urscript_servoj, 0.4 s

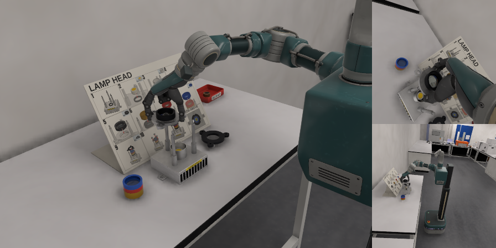R joints 94 21 -80 107 64 -79 58, 511 108 202, 2 0 -100, 87 49 2, 76, tips 15 -1 125, 24 90 125, 6 91 125, -10 42 56, -22 42 51. Torso joints 638. Base. Camera -123 687 643, 61 -63 -48, -74 -68 -4
servoj([1.6329, 0.3663, -1.4046, 1.8698, 1.1191, -1.3781, 1.0128])
rq_move(52)
set_thumb([0.015, -0.001, 0.125])
set_index([0.024, 0.090, 0.125])
set_middle([0.006, 0.091, 0.125])
set_ring([-0.010, 0.042, 0.056])
set_little([-0.022, 0.042, 0.051])
set_torso([0.638])
set_base([0.000, 0.000, 0.0000])

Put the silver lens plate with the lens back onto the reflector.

servoj([1.5840, 0.4908, -1.4181, 1.9600, 1.0954, -1.3437, 0.9847])
rq_move(91)
set_thumb([0.016, 0.022, 0.125])
set_index([0.023, 0.079, 0.125])
set_middle([0.006, 0.078, 0.124])
set_little([-0.021, 0.041, 0.052])
set_torso([0.643])
